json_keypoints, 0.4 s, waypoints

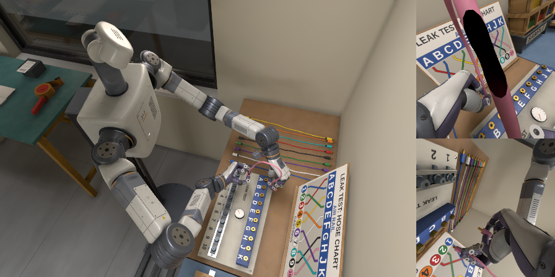R 530 -74 163, 96 6 -28, -7 100 0, 1, tips 18 36 103, 18 59 109, 6 46 62, -10 44 56, -22 42 51. L 618 -110 140, -21 -31 -93, -84 54 1, 0, tips 12 -39 124, 17 -48 124, 7 -44 66, -10 -42 58, -22 -41 53. Base. Camera 506 -632 1203, -15 57 -81, 99 14 -8
{"right": {"points": [414.7, -81.9, 196.4, 530.4, -84.6, 163.1, 529.0, -64.0, 163.1], "thumb": [18.3, 36.4, 103.3], "index": [18.1, 58.6, 109.2], "middle": [6.2, 45.7, 62.1], "ring": [-10.1, 43.7, 55.7], "little": [-21.9, 42.3, 50.6]}, "left": {"points": [643.4, -72.8, 251.1, 610.0, -104.8, 139.9, 626.8, -115.7, 139.8], "thumb": [12.5, -38.6, 124.4], "index": [17.3, -47.5, 124.4], "middle": [6.6, -43.9, 65.6], "ring": [-10.4, -42.0, 58.2], "little": [-21.7, -40.9, 52.9]}, "base": [0.0, 0.0, 0.000]}

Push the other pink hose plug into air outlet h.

{"right": {"points": [412.5, -57.7, 210.2, 527.5, -57.6, 174.6, 525.8, -37.2, 175.0], "thumb": [18.3, 46.4, 99.3], "index": [20.6, 46.3, 101.3], "middle": [6.2, 45.7, 61.3], "ring": [-10.2, 43.7, 55.6], "little": [-21.5, 42.4, 50.7]}, "left": {"points": [648.0, -37.6, 248.0, 619.2, -69.6, 135.5, 635.9, -80.5, 136.2], "thumb": [15.8, -45.9, 122.6], "index": [18.2, -41.8, 122.5], "ring": [-10.5, -41.9, 58.1], "little": [-21.2, -40.9, 53.0]}}
